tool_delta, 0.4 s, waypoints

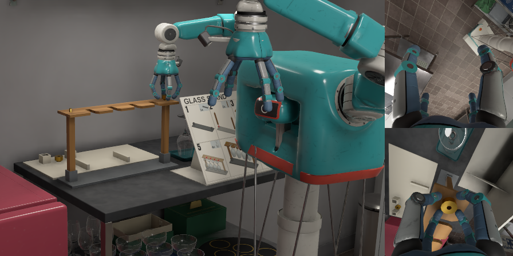R -79 405 2175, 1 100 0, 28 -1 -96, 41, tips 0 -27 123, 27 0 123, 0 27 123, -27 0 123. L 109 220 1184, 0 100 0, -43 0 90, 126, tips 0 73 123, 73 0 123, 0 -73 123, -73 0 123. Base. Camera 656, 1 23 97, 100 -3 0

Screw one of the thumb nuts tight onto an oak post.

R500500500500500388496t500504500i495500500m500496500r503500500 L500500500 B500500500
